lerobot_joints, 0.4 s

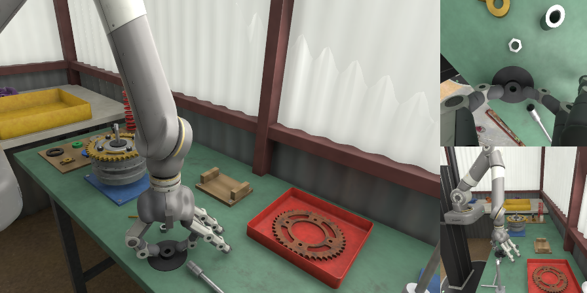R joints -7 38 -37 135 53 29 -62, 384 -167 752, 0 0 -100, 90 -45 0, 35, tips 0 -31 158, 30 125 157, 0 28 160, -30 125 157. Torso joints 705. Base. Camera 140 -581 1243, 61 66 -44, 75 -66 5
{"j1.pos": -7.2, "j2.pos": 37.8, "j3.pos": -36.8, "j4.pos": 135.3, "j5.pos": 53.1, "j6.pos": 28.8, "j7.pos": -62.2, "grip.pos": 23, "thumb_x.pos": 0.0, "thumb_y.pos": -30.6, "thumb_z.pos": 157.6, "index_x.pos": 30.3, "index_y.pos": 124.6, "index_z.pos": 156.8, "middle_x.pos": 0.0, "middle_y.pos": 27.7, "middle_z.pos": 160.5, "ring_x.pos": -30.3, "ring_y.pos": 124.6, "ring_z.pos": 156.9, "t1.pos": 705.0, "forward.pos": 0.0, "left.pos": 0.0, "turn_left.pos": 0.0}

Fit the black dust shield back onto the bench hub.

{"j1.pos": -7.1, "j2.pos": 37.7, "j3.pos": -36.7, "j4.pos": 135.4, "j5.pos": 53.2, "j6.pos": 28.7, "j7.pos": -62.4, "grip.pos": 16, "thumb_x.pos": 0.0, "thumb_y.pos": -25.7, "thumb_z.pos": 157.6, "index_x.pos": 30.3, "index_y.pos": 124.3, "index_z.pos": 157.3, "middle_x.pos": 0.0, "middle_y.pos": 21.7, "middle_z.pos": 159.5, "ring_x.pos": -30.3, "ring_y.pos": 124.7, "ring_z.pos": 156.8, "t1.pos": 705.0, "forward.pos": -0.1, "left.pos": 0.0, "turn_left.pos": 0.0}
